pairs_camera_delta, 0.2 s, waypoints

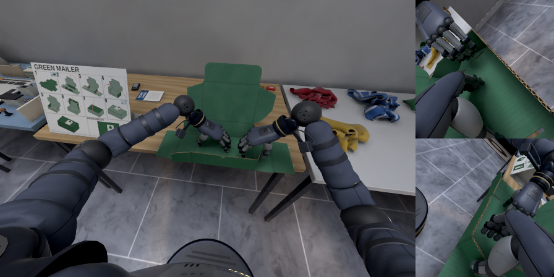R 171 62 565, 0 66 75, -99 -8 7, 52, tips 14 11 125, 21 78 125, 4 78 125, -12 78 122, -27 81 109. L 24 36 640, 4 61 79, -97 -17 17, 96, tips 19 10 123, 21 -106 124, 3 -108 126, -12 -107 121, -28 -104 102. Base. Head 8 49. Camera 1300, 0 -66 -75

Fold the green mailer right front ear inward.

R: position x=+0 y=+0 z=+0 rotation rx=+0.0 ry=+0.0 rz=+0.0 grip=-3 thumb thumb_x=-1 thumb_y=+4 thumb_z=+0 index index_x=+0 index_y=+0 index_z=+0 middle middle_x=+0 middle_y=+0 middle_z=-1 ring ring_x=+0 ring_y=-1 ring_z=+0 little little_x=-1 little_y=+0 little_z=+0 | L: position x=+0 y=+2 z=+1 rotation rx=-0.2 ry=+0.0 rz=-0.2 thumb thumb_x=-2 thumb_y=+0 thumb_z=+0 index index_x=+0 index_y=+0 index_z=+0 middle middle_x=+0 middle_y=+0 middle_z=+0 ring ring_x=+0 ring_y=+0 ring_z=+0 | base forward=+0 left=+0 turn_left=+0.0 | head pan=-0.2 tilt=+0.0
